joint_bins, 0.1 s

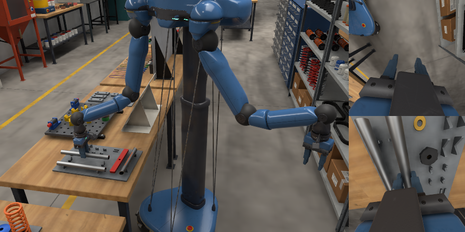R joints 11 8 79 0 -87 48, 477 -290 65, 0 0 -100, -85 -53 0, 25. L joints 95 32 83 0 -114 85, 39 746 285, 0 1 -100, 0 100 1, 47. Torso joints 832. Base. Camera 1098 996 1028, -63 -61 -48, -68 73 -2

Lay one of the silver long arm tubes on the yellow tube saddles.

140 125 134 128 125 110 39 128 128 128 128 128 128 128 128 128 128 128
